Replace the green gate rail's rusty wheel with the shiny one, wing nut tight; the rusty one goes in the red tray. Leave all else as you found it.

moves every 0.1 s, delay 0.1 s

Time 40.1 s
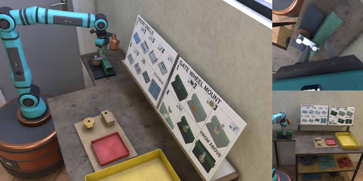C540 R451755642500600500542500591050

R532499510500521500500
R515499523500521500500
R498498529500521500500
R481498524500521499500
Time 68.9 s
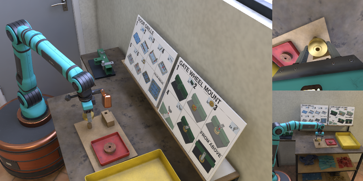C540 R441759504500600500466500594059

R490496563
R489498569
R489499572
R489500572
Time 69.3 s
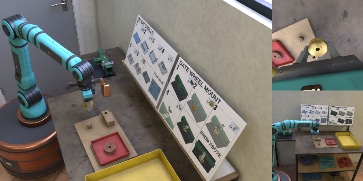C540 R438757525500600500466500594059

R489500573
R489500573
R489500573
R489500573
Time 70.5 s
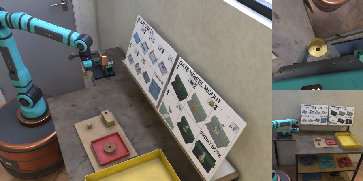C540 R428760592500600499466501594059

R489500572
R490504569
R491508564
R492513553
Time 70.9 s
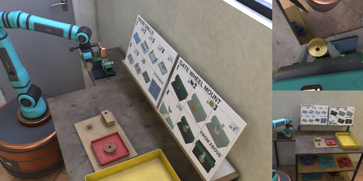C540 R425761618500600499466501594059

R494515540
R496511524
hold
hold
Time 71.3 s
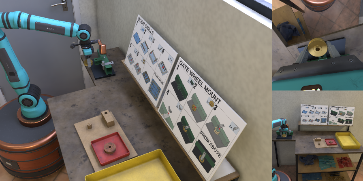C540 R423765630500600500466500594059

hold
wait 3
R500499500
hold
hold
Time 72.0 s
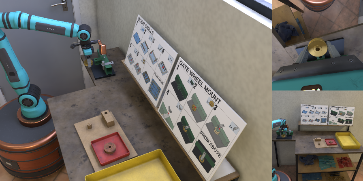C540 R423766631500600500466500594059

R500499500
R502499500
R508499502
R515498505
R521498507
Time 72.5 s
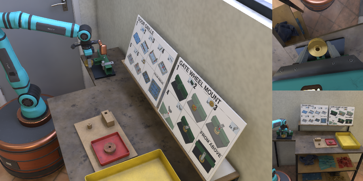C540 R424766631500600500466500594059

R523498509
R523498509
R522498508
R516498506
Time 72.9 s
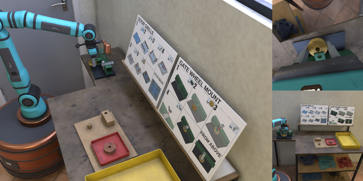C540 R432766634500600500466500594059

R511498504
hold
hold
hold
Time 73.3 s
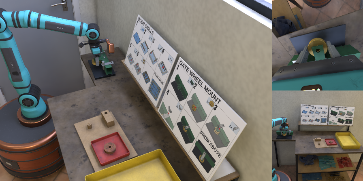C540 R436766635500600500466500594059

hold
R498498500
hold
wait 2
R499499501500500500521
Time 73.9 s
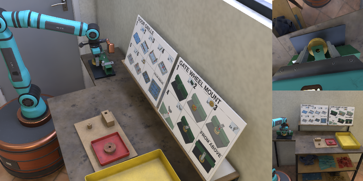C540 R435766635500600500466500594059

hold
hold
hold
R499497500
R499488500
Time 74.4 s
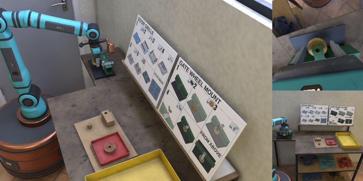C540 R435766635500600500466500594080

R499478499
R501469496
R505465492
R512464485
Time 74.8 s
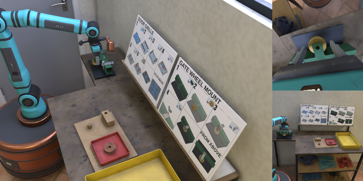C540 R435761635500600500466500594080

R519466478
R525473471
R528482468500500500460
R526495470499500500460
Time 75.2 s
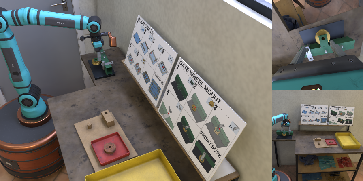C540 R442750628500600500466500594080

R521505474499500500466
R513507483
R506505491
hold
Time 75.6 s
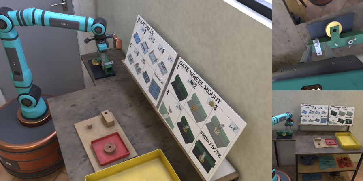C540 R449751620500600500466500594038

hold
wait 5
R498498501
hold
hold
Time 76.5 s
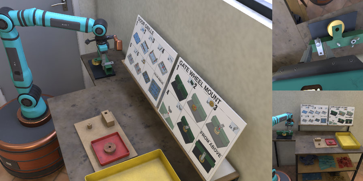C540 R449751620500600500466500594038

hold
hold
R499501500
R499503500
R499507500
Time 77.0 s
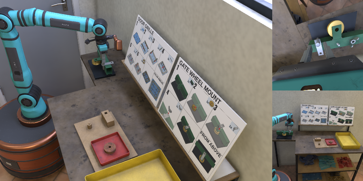C540 R449752620500600500466500594038

R499510500
R499513500
R499514500
R499511501
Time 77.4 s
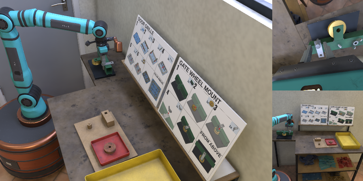C540 R449756620500600500466500594038

R499507501
hold
hold
R499499500
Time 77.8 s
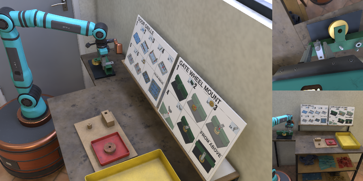C540 R449758620500600500466500594038

R499499500500500500462
hold
hold
hold
hold
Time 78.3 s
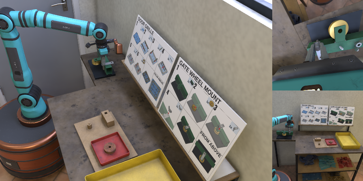C540 R449758620500600500466500594017

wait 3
R499490500
R499480500
R499467500
R498460501
R496462503
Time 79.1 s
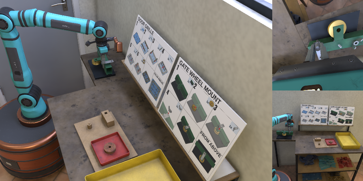C540 R449752620500600500466500594017

R493469507
R488481513
R483492519
R475500528
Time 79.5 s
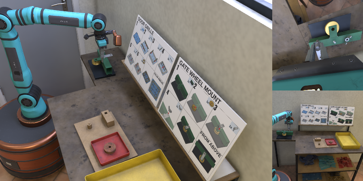C540 R447743622500600500466500594017

R470504534
R470504534
R475503528
R484501518
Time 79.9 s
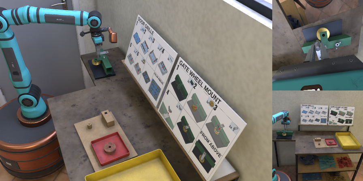C540 R440744631500600499466501594017

hold
R496500503
R498499500
hold
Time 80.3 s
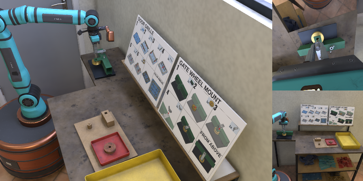C540 R436745635500600500466500594017

hold
R499500500
R499504500500501499500
R499510500
R499515500
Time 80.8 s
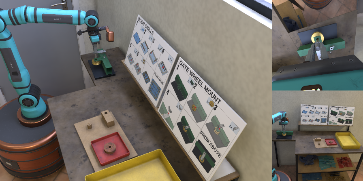C540 R436746635500600500466500594017

R499520500
R498523500
R499524500
R499522500
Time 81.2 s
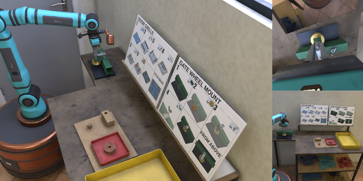C540 R436752635500600500467500594017

R499516500
R499509500
hold
hold
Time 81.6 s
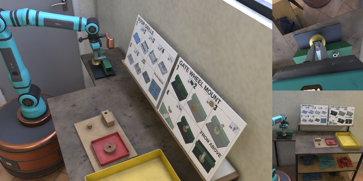C540 R436758635500600500467500594017

hold
R499500500500500500521
hold
hold
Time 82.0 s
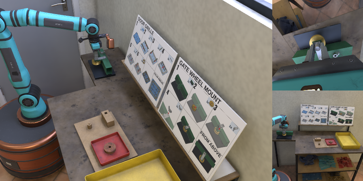C540 R436758635500600500467500594038

hold
R499494500
R499487500
R500481502
R502478507
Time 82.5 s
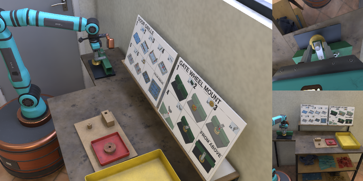C540 R436756635500600500467500594038

R506481515
R511486524
R514493531500499500500
R516496535
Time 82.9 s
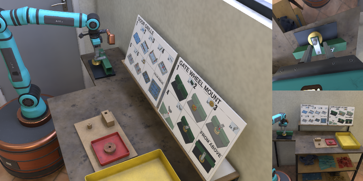C540 R438751640500600500467501594038

R515501534
R513505529
R510508522
hold
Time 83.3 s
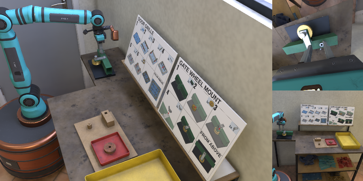C540 R443751651500600499466501594038

hold
hold
hold
hold
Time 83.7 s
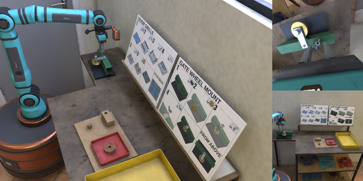C540 R444753653500600500466500594038

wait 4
R499501499
R499503499
R499507499
R499510500
R499513500
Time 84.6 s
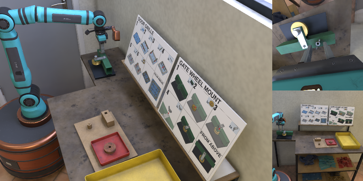C540 R444754652500600500466500594038

R499513500
R499510500
R500506500
R499503500
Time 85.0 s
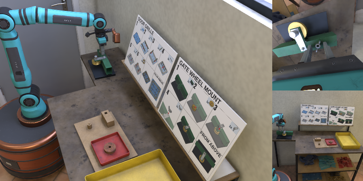C540 R444758652500600500466500594038

hold
hold
R499499500500500500462
hold
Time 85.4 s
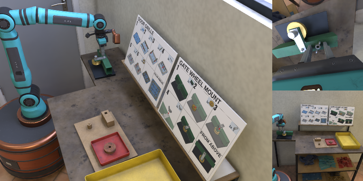C540 R444759653500600500466500594038

hold
hold
hold
hold
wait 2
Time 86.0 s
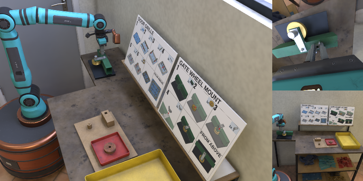C540 R444759653500600500466500594016

hold
hold
R500490498
R500481496
R503474489
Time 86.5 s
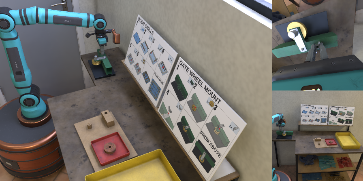C540 R444758652500600500466500594015

R505474482
R508480475
R509489472
R509501473
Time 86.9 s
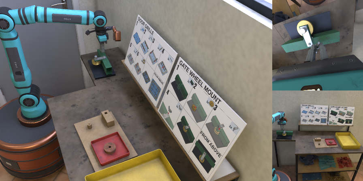C540 R447750646500600500466500594015

R507510478
R504511486
hold
hold
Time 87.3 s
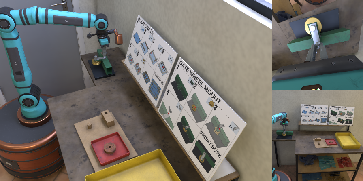C540 R449753640500600500466500594015

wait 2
R499499500
R499501500
R499503500
R499505501
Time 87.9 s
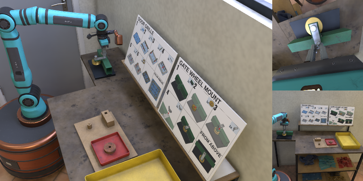C540 R449754640500600500466500594015

R499506501
R499506500
R499506500
hold
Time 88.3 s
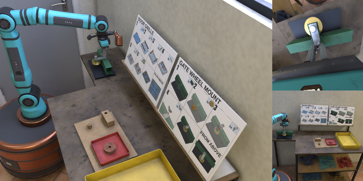C540 R449756640500600500466500594015

R499503500
hold
hold
R499500499500522500500
R499500499500545500500
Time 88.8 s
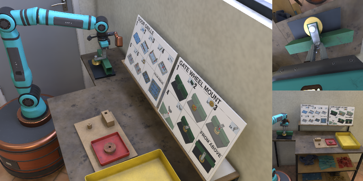C540 R449757640500600500466500594015

R499500499500564500500
R499500499500570500500
R499500500500572500500
R499500500500573500500
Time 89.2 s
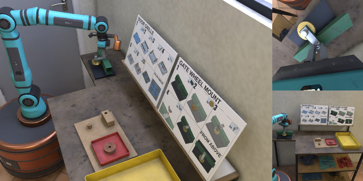C540 R449757640500600500531500595015

R499500500500573500500
R499500500500573500500
R499500500500573500500
R500500500500573500500
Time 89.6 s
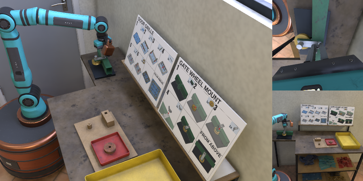C540 R449757640500600500590500544015

R500500500500573500500
R500500500500570500535
R500500501500551500500
R500500501500529500500
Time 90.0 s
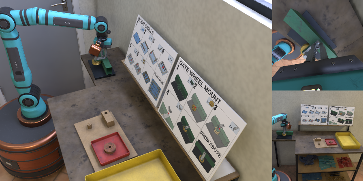C540 R448757640500600500597500475015

hold
hold
hold
hold
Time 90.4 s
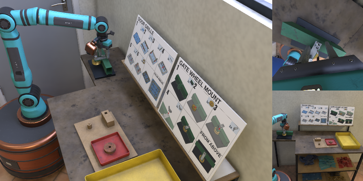C540 R449757640500600500587500451050

R506493497500493500500
R513489496500486500500
R521489506500481500500
R525493517500479500500
R527497514500478500500
